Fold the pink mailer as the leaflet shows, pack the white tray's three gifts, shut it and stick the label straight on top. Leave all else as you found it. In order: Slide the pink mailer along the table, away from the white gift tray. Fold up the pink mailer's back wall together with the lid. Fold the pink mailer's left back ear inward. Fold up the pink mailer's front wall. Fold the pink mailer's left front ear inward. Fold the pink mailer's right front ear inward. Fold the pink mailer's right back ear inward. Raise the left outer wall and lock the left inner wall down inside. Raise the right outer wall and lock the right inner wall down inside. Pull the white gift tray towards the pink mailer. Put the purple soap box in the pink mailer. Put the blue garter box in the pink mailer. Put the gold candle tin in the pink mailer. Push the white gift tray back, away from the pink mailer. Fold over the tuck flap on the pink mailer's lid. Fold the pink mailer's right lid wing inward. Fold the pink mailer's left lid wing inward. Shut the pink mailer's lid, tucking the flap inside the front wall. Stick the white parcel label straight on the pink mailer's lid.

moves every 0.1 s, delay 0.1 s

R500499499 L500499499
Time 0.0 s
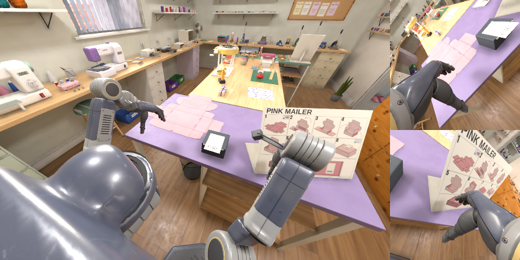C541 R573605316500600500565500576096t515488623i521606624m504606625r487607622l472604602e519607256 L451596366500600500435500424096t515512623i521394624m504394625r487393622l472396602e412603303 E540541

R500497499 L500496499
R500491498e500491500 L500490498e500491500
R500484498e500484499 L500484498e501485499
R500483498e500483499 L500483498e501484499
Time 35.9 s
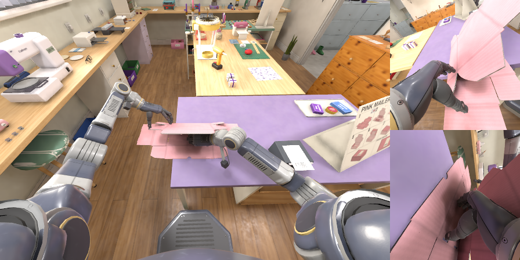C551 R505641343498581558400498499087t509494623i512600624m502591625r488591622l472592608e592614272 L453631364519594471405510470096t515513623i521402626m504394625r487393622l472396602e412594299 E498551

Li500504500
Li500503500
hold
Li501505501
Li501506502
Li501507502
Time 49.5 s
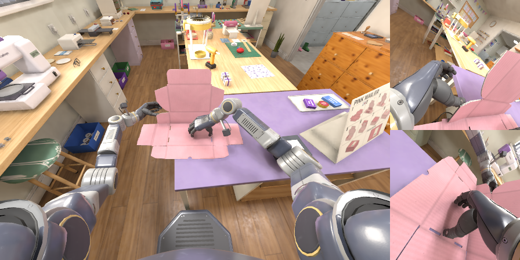C551 R507639352499599514400499497079t517499624i521593625m504594625r488594622l472596606e585602294 L449631391596524512513500401070t515496625i521411626m504411625r488410622l472408608e419615283 E498551

Rt498498500 L516500477500509500500
Ri502504500 L520500480500506500500
Rt498499500 L524500485i500501500r500501500l500501500e503510486
L528500491
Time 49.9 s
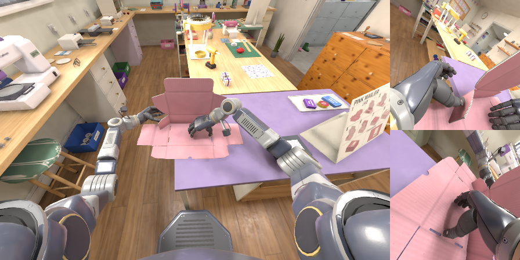C551 R507639352499599514400499497081t516499625i521595625m504594625r488594622l472596606e585602294 L455631381597524501500500400068t514493624i521411626m504411625r488410622l472408608e420618278 E498551

Rt497499500 L528500495t501499500i500503500m500504500r500504500l500503501
Ri502502500 L525500499t501497501i500499500m500501500
L520500501t501491500i500502500m500501500r500505500l500504501
Ri502501499 L518500501t501491500i500502500m500501500l500504500
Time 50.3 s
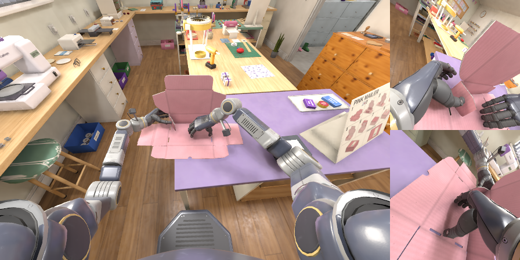C551 R507639352499599514400499497081t516499625i521596626m504594625r488594622l472596606e585602294 L466631378597524500500500400065t514493624i521413626m504413625r488413622l472411609e422621275 E498551

Ri501500499 L513501500i500503500
L507500499t500494500i500504500m500503500r500503500l500503499
Rt497499499 L503500500t500495500i500504500m500504500r500504500l500503500
L502500500t500495500i500504500r500504500l500503500
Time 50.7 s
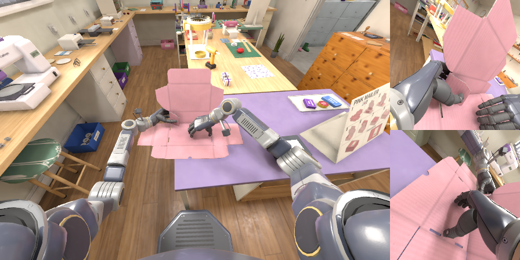C551 R507639352499599514400499497081t516499625i521596625m504594625r488594622l472596606e585602294 L472631378597524500500500400055t515484624i521415626m504414625r488417622l472416609e424622274 E498551

Rt496499499i501499500 L501500499t500495500i500504500m500504500r500504500l500503500
Ri501498501 L501500498t500496499i500504499m500504499r500504500l500504500
Lt500496499i500504499m500504499r500504500l500504500
Rt496500500 L502501499t500496500i500503500m500504500r500504500l500504500
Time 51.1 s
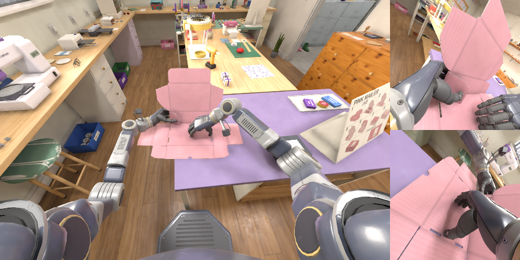C551 R507639352499599514400499497082t515499624i521596625m504594625r488594622l472596606e585602294 L472631377597524500500500400044t515479624i521421625m504419625r488422622l472420609e424623274 E498551

Ri501498501 L502501499t500496500i500502500
Ri501497501 L502500498i500503500m500503500r500503500l500502500
Lt500496500i500503500m500503500r500503500l500503500
L502500499t500496499i500503500r500503500l500503500
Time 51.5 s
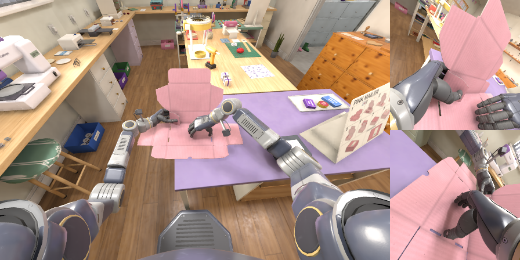C551 R507639352498599514400499497081t515499624i521596625m504594625r488594622l472596606e585603294 L472631377597524500500500400037t515475624i521424625m505423625r488426622l472424609e424623273 E498551

L502501499t500496499i500503500m500503500r500503500l500503500
Rt496501500i501497500 L502501498t501495499i500505500m500503500r500503500l500503500
Ri501496500 Lt500497500
L501500498t500497500
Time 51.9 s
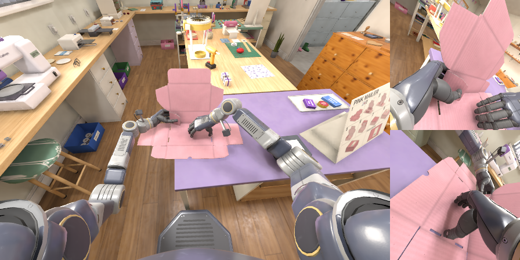C551 R507639352498599514400499497082t515498624i521595625m504594625r488594622l472596606e585603293 L473631376597524500500500400031t515472623i521426625m505427625r488430622l472428609e425624273 E498551

Rt496501501i501496501 L502500498t500496499i500504499m499502499r500502500l500502500
Rt496502501 Lt500495499i500505499m499503500l500502500
Ri501495501 L502500499r500502500
Li500504499l500501500
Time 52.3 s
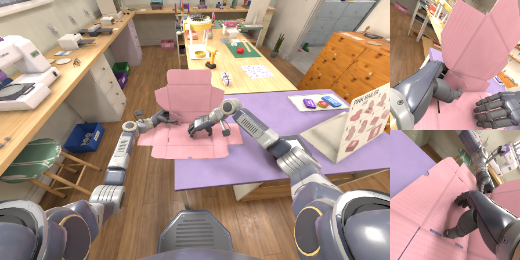C551 R507639352499599514400499497081t515498625i521595625m504594625r488594622l472596606e585602294 L473631376597524500500500400025t515470623i521429625m504430624r488432622l472430609e425624272 E498551

Lt501497500i500505500m500501500r500502500l500502500
Rt496502500 Lt501496499i500505499m500502499
Lt501496499
Rt496503500 Lt501495499i500505499m500502500r500502500l500502500
